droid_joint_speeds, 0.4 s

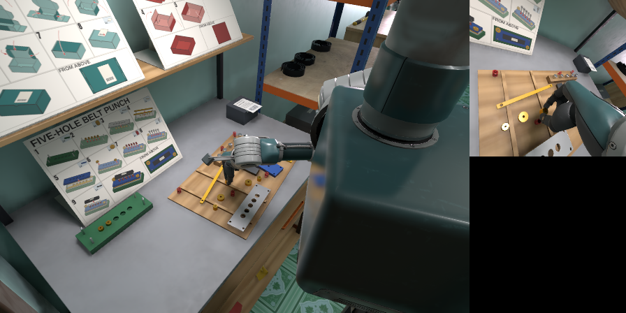R joints -28 41 0 130 -1 -87 84, 329 -340 86, 4 3 -100, 53 -85 -1, 3, tips 16 34 124, 17 59 125, 7 45 63, -10 43 56, -22 42 51. Torso joints 813. Base. Camera 141 264 736, 20 -73 -66, -96 -29 3

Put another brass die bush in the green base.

[0.72, -0.14, -0.49, -0.27, 0.00, 0.00, -0.29, 1.00, 0.000, 0.000, 0.000, 0.000, 0.000, 0.000, 0.000, 0.000, 0.000, 0.000, 0.000, 0.000, 0.000, 0.000, 0.000, -0.001, 0.000, 0.000, 0.000]
